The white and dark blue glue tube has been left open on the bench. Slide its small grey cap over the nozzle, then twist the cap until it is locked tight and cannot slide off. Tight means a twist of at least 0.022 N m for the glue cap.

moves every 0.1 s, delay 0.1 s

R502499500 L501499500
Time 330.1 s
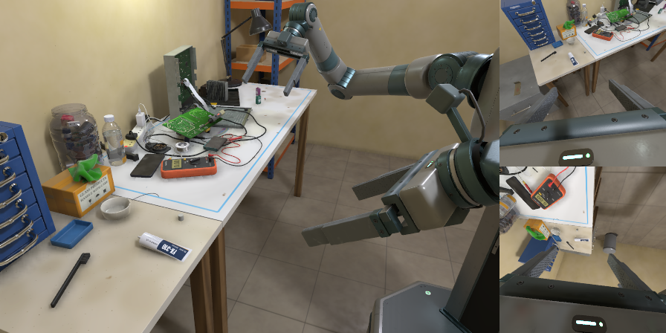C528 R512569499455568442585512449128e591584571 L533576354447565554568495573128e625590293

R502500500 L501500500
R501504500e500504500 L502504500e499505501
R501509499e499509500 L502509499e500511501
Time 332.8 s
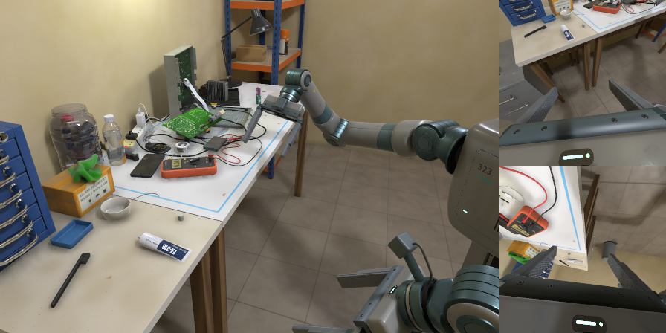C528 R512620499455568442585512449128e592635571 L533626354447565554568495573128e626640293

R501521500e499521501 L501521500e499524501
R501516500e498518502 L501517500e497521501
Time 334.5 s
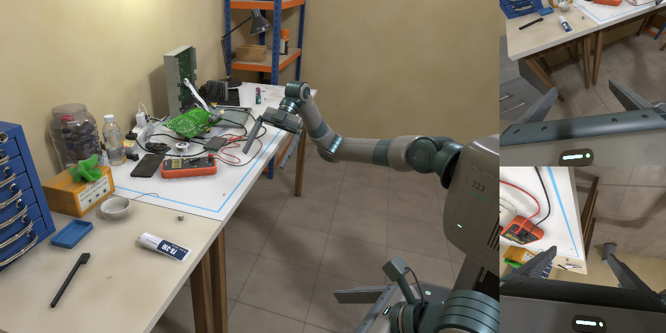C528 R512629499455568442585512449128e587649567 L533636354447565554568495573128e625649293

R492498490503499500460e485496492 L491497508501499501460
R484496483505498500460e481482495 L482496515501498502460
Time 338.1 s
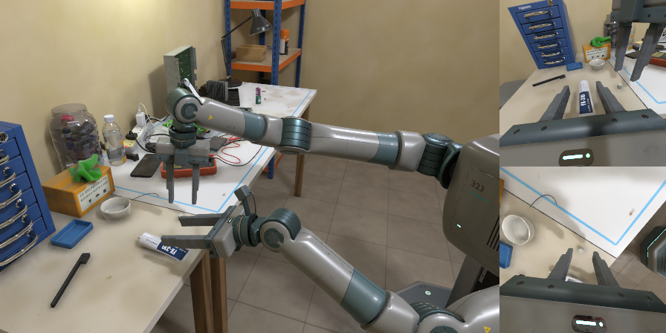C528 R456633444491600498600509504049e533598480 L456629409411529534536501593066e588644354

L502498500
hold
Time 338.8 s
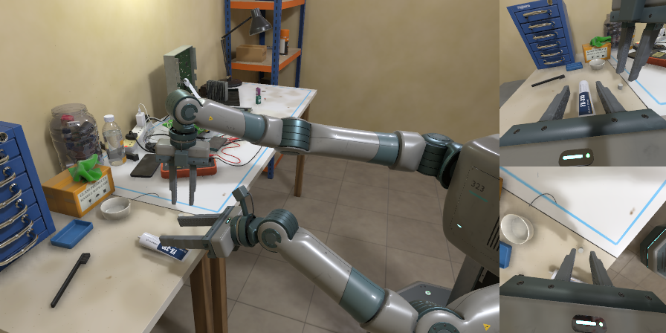C528 R456634444492600498600509504033e533599480 L454631410411529534536500593066e587642354

R497524497 L473525510e491476530
R499518498 L479521507
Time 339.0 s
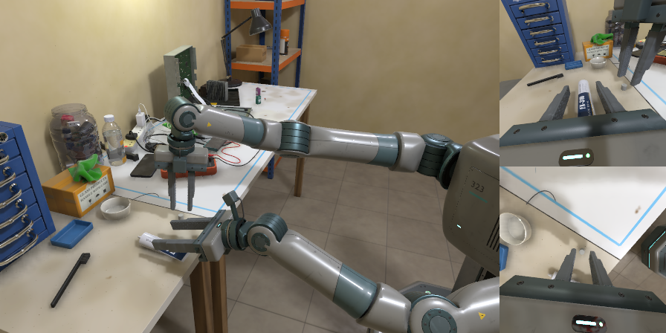C528 R455639443492600498600508504033e533601479 L449636412411529534535500594066e585638358

R500513499 L487515505
R501508500 L492510503
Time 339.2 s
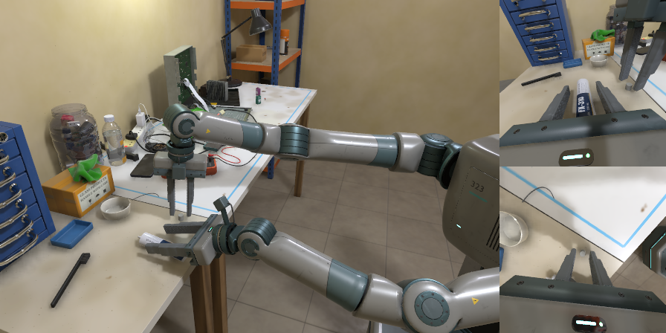C528 R454643443492600498600508504033e532604479 L444640414410529534535500594066e584634363

L497505501
R502501500
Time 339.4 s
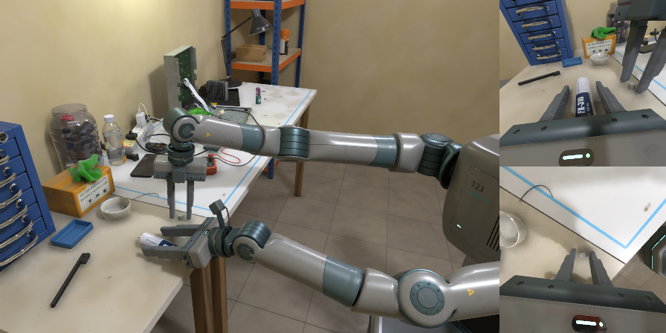C528 R454645442492600498600508504033e532605480 L442642415410529534535500594066e584633366

hold
R502499499
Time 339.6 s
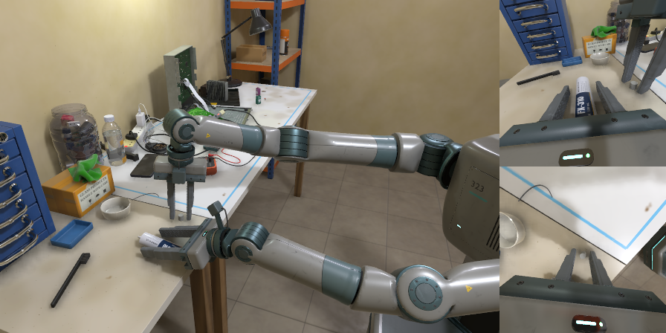C528 R454645443492600498600509504033e532605480 L441643415410529534535500594066e583632367

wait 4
L504499501
hold
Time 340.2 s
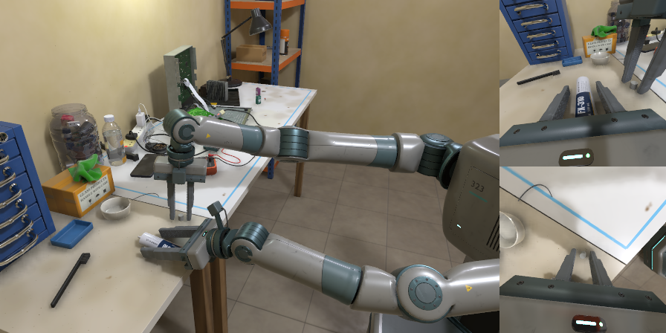C528 R454645442492600498600508504033e532605480 L441643415410529534535500594066e583632367

hold
hold
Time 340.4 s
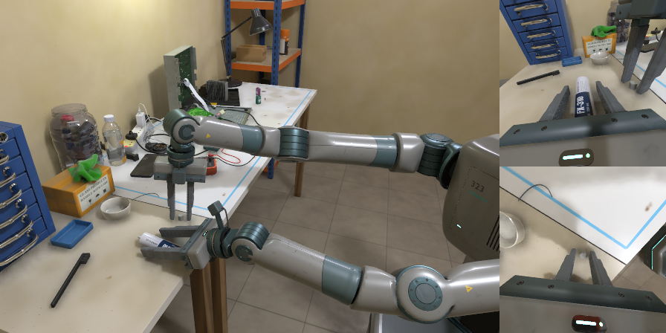C528 R454645442492600498600508504033e532605480 L442643415410529534535500594066e583632367

R502499500500500500496 L503498500500500500496
hold
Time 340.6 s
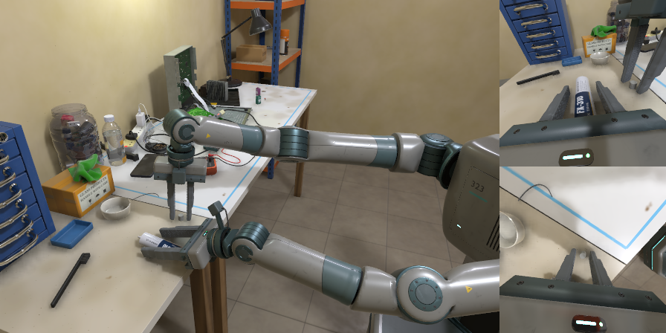C528 R454645442492600498600508504033e532605480 L442643415410529533535500594066e583632367

R502499500500500500496 L503498500500500500496
hold
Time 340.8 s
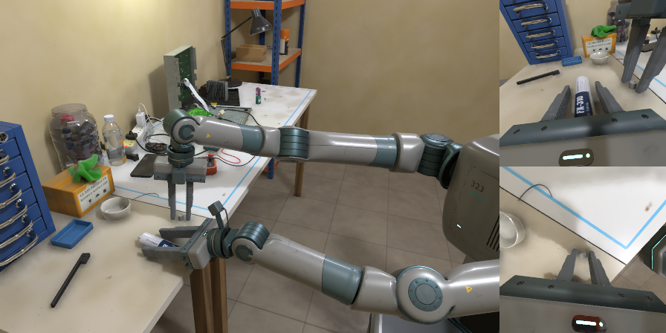C528 R454645442492600498600508504029e532605480 L442643415410529533535500594062e583632367

R502498500500500500496 L502498499500500500496
hold
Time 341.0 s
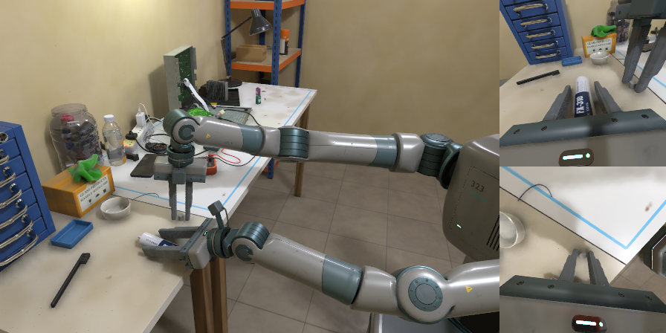C528 R454645442492600498600508504025e532605480 L442643415410529533535500594058e583632367

R502498500500500501496 L502498500500500500496
hold
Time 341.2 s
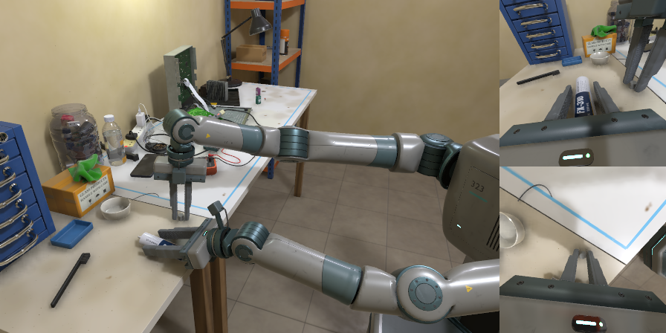C528 R454645443492600498600508504021e532605480 L442643415410529533535500594054e583632367

R502499500500500500496 L503498500500500500496
hold
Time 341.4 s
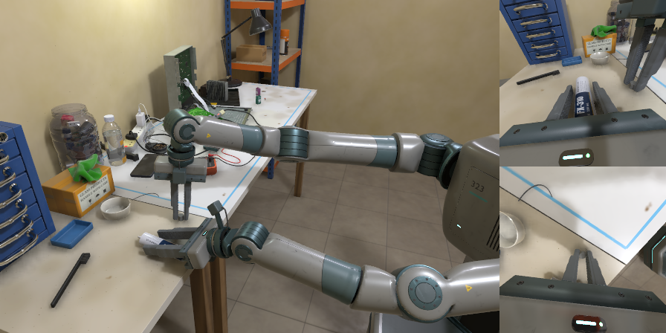C528 R454645443491600498600509504017e532606481 L442643415410529533535500594050e583632367

R502499499500500500496 L503499499500500501496
L503499499
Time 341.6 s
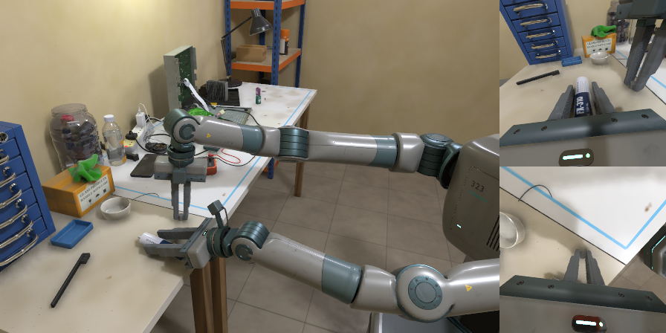C528 R454645443492600498600508504015e532605480 L442643415411529534535500594046e583632367

R501499500500500500496 L503499500500500500496
hold
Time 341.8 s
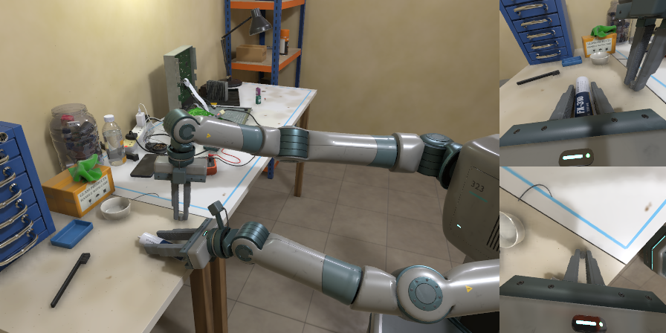C528 R454645442491600498600509504014e532605480 L442643415410529533535500594042e583632367

L503498500500500500496
hold
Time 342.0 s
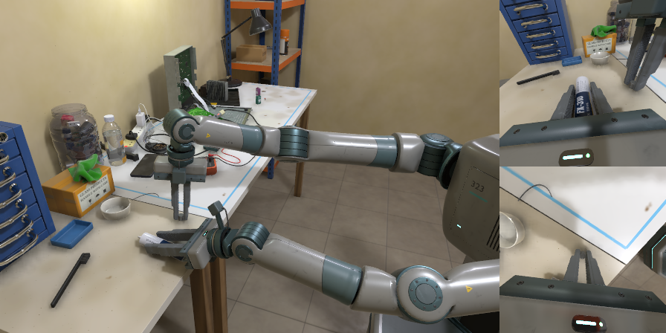C528 R454645443492600498600508504014e532605480 L442643415410529533535500594039e583632367

R502498499 L502497499500500500496
R502491499 L503493499500500500505
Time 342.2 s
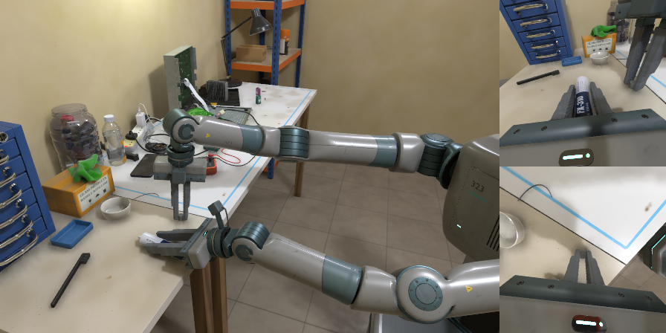C528 R454645443492600498600508504014e532605480 L442643415410529533535500594038e583632367

R504483498499499500500 L504487499
R507471495496496500500 L508479496499502501500
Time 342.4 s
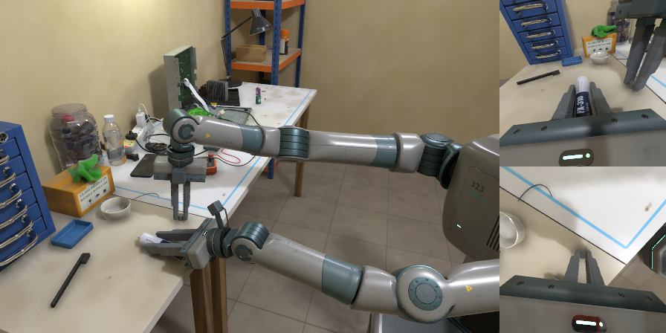C528 R454645442492600498600508504014e532605480 L442643415411529533535500594037e583632367

R511463491492492499500 L512472492498504502500
R515462487488489498500 L518469486496507504505
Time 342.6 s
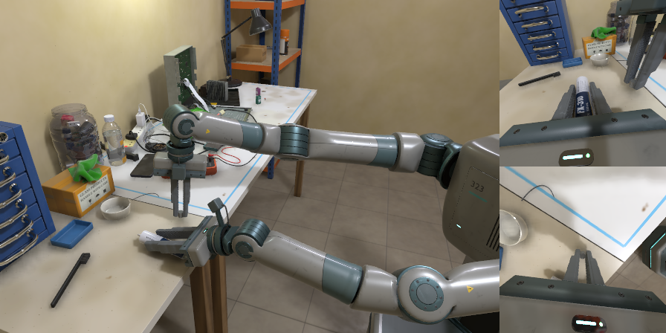C528 R455641442492600496600508505014e532602479 L442640415411529534535500594036e583631366

R518465483485486498500 L523469481495510505500
R520471482483485498500 L527472478493512506500
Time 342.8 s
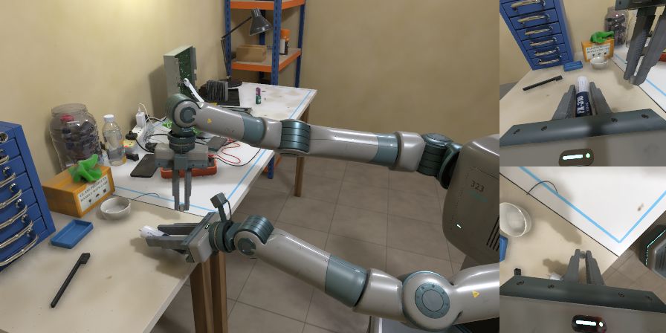C528 R457634440493599490599508511014e533599480 L444635413411529536538503592036e584631361

R520475481482485498500 L530476477493513506500
R520478481482485499500e500503515 L531479476493513506500
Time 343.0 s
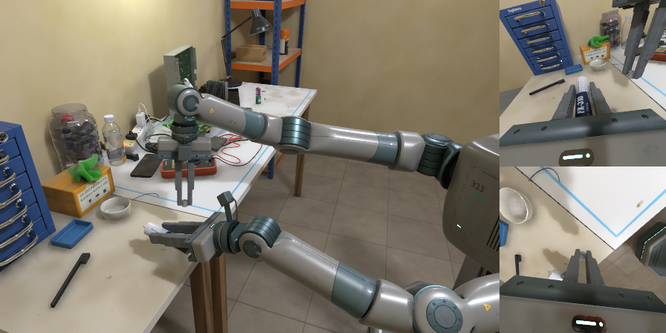C528 R460629437496598480598508519014e533599483 L448630409413527540544508590036e585632352

R520480480482486500500e500503518 L531482476493513507500
R521481480482486501500e500505520 L530484476493513507500
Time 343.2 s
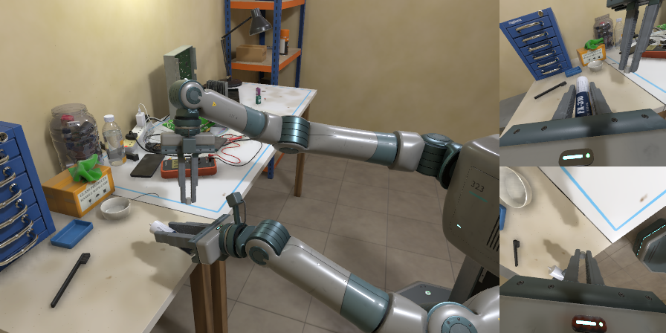C528 R463626434499595469596510526014e533599486 L453627405415526546550513586036e587633344

R521483480482486501500e500510516 L530485476493513508500
R521484480481486501500e500515514 L530487476494513508500
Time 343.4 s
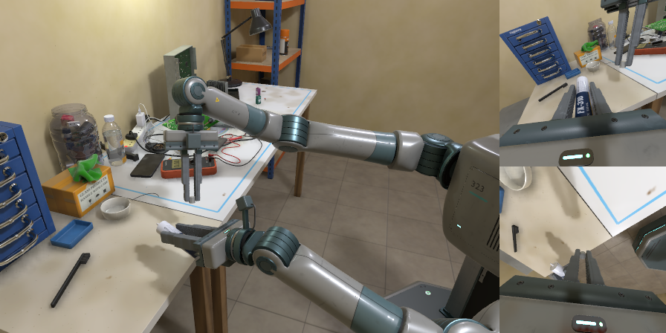C528 R466623430501592460593513533014e533600490 L458624401417525551555519581036e589634337

R521485479481486502500 L531488475494513508500
R521486479481487503500 L531489476494512508500
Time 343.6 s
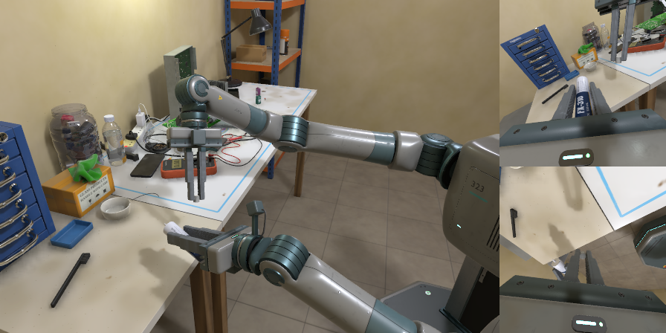C528 R469620427504587451590518539014e533603493 L463622397420523556560525576036e592634330

R520486479481487504500 L530490476494512509500
R521487479480488504500 L530490477495512509500
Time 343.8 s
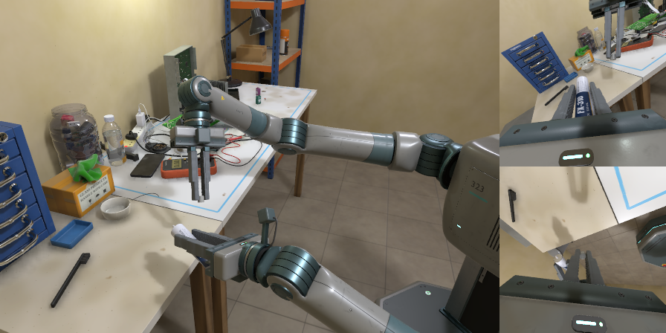C528 R472618423507581442587524544014e533606496 L468620393423522560564530570036e595636325

R521487478480488504500 L530491477495512510500
R521488478480489505500 L530491477495512510500
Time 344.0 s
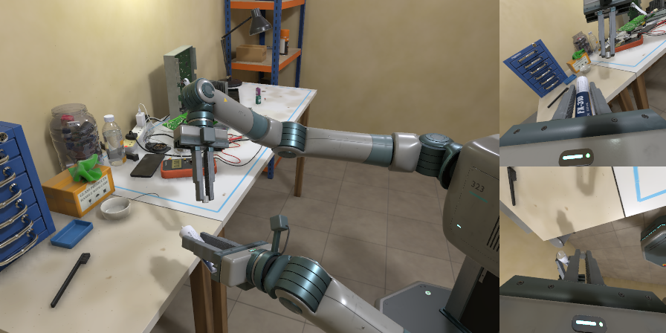C528 R476615420510574433583531547014e533610498 L473619389427520565567536565036e598638320

R521488477480489506500 L530491477495512510500
R521489476480490506500 L530491477495512510500
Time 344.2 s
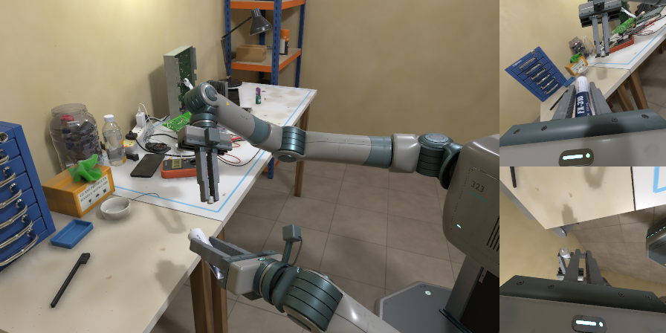C528 R479614416513566426579539548014e534615500 L478617385430518569569542559036e600640317

R521490475480491506500 L530492478496512510500
R521490474480491507500 L529493479496511511500
